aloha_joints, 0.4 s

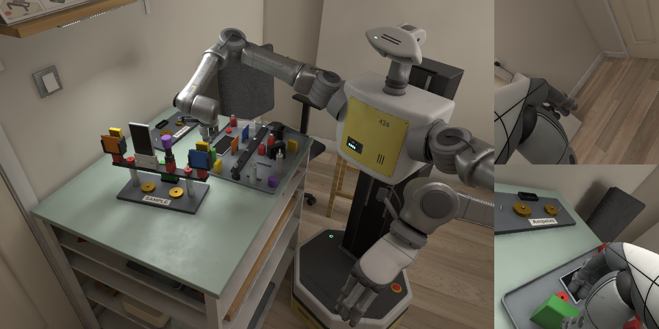R joints 92 85 -98 103 -88 109 -19, 467 -455 115, 1 0 -100, -62 -79 0, 33, tips 15 26 134, 26 75 136, 7 75 135, -11 44 71. L joints 66 86 -48 126 72 -76 60, 604 339 233, 0 0 -100, -100 0 0, 104, tips 9 10 133, 25 -112 135, 6 -113 135, -11 -113 131. Torso joints 625. Base. Camera 1037 517 872, -49 -63 -61, -79 61 0
[1.146, 1.500, -0.841, 2.207, 1.265, -1.330, 1.043, 1.00, 0.009, 0.010, 0.133, 0.025, -0.112, 0.135, 0.006, -0.113, 0.135, -0.011, -0.113, 0.131, 1.611, 1.475, -1.715, 1.793, -1.540, 1.899, -0.338, 0.32, 0.015, 0.026, 0.134, 0.026, 0.075, 0.136, 0.007, 0.075, 0.135, -0.011, 0.044, 0.071, 0.625, 0.000, 0.000, 0.000]

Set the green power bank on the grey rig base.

[1.146, 1.500, -0.841, 2.206, 1.264, -1.330, 1.043, 1.00, 0.009, 0.010, 0.133, 0.025, -0.112, 0.135, 0.006, -0.113, 0.135, -0.011, -0.113, 0.131, 1.572, 1.461, -1.723, 1.791, -1.558, 1.859, -0.324, 0.31, 0.015, 0.026, 0.134, 0.026, 0.075, 0.136, 0.007, 0.075, 0.136, -0.011, 0.044, 0.072, 0.625, 0.000, 0.000, 0.000]
